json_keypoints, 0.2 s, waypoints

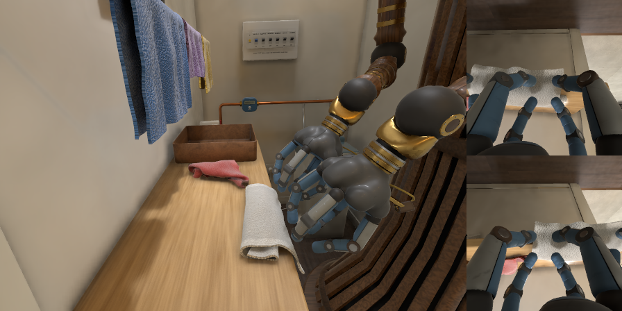R 404 70 888, 56 9 -82, 55 70 45, 47, tips 0 -34 179, 33 0 179, 0 33 179, -33 0 179. L 403 249 888, 55 -9 -83, -55 70 -45, 47, tips 0 34 179, 34 0 179, 0 -33 179, -33 0 179. Base. Camera 534 632 1202, 3 -93 -36, -100 -2 -3
{"right": {"points": [336.4, 59.4, 987.1, 385.4, 46.1, 873.3, 422.4, 93.6, 903.6], "thumb": [0.0, -33.6, 179.3], "index": [33.4, 0.0, 178.6], "middle": [0.2, 33.5, 178.9], "ring": [-33.3, 0.1, 179.1]}, "left": {"points": [336.9, 259.4, 987.5, 384.7, 272.6, 873.1, 422.0, 225.1, 903.1], "thumb": [0.0, 33.7, 179.0], "index": [33.6, -0.3, 179.2], "middle": [0.2, -33.3, 179.0], "ring": [-33.4, -0.1, 178.7]}, "base": [0.0, 0.0, 0.000]}

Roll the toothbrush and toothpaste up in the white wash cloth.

{"right": {"points": [336.0, 59.6, 987.7, 384.3, 45.5, 873.4, 422.6, 94.5, 904.7], "thumb": [0.0, -35.0, 179.4], "index": [35.1, 0.0, 178.7], "middle": [0.2, 35.2, 178.9], "ring": [-35.1, 0.1, 179.1]}, "left": {"points": [336.4, 259.6, 988.0, 383.6, 273.6, 873.1, 422.3, 224.4, 904.2], "thumb": [0.0, 34.2, 179.0], "index": [34.7, -0.3, 179.2], "middle": [0.2, -35.0, 179.1], "ring": [-33.9, -0.1, 178.7]}, "base": [-0.1, 0.0, 0.000]}
